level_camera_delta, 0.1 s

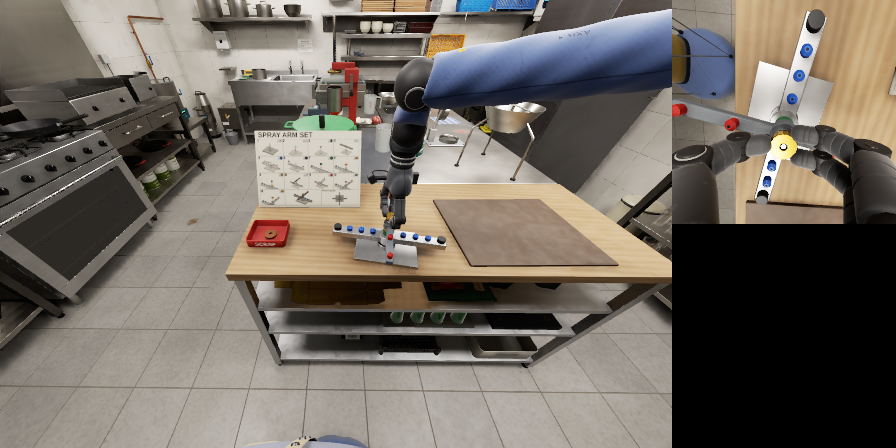R 166 432 528, 0 100 0, -2 0 100, 20, tips 0 -25 159, 15 17 160, -15 18 160. Base. Camera 1409, 0 65 76, 100 0 0

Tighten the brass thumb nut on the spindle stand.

R501499501500497500486t500502500i500499500m500499500 B500500500
